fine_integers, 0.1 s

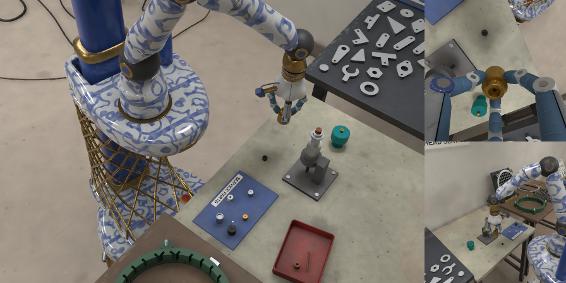R 360 278 155, 0 0 -100, -70 71 0, 29, tips 0 -23 146, 19 11 146, -19 11 146. Base. Camera 983 -476 1213, -49 39 -78, 60 80 2
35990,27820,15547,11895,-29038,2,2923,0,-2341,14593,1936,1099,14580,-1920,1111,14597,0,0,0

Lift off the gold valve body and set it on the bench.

33486,27844,11123,9175,-29961,-119,1435,0,-469,13706,-220,-319,13203,386,-148,13218,-12,-4,0
